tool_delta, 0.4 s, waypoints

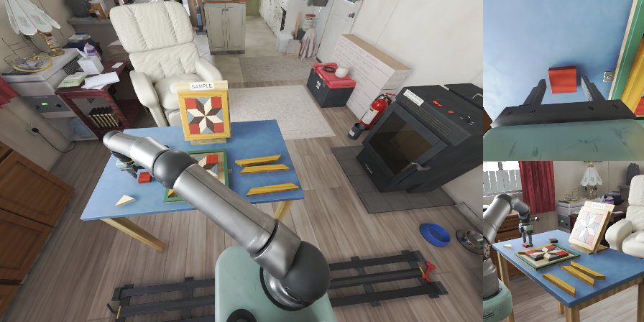R -461 661 442, -1 100 0, 99 1 14, 71. Base. Camera 690, 0 78 62, 100 0 0

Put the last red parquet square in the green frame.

R500500497500500500479 B500500500
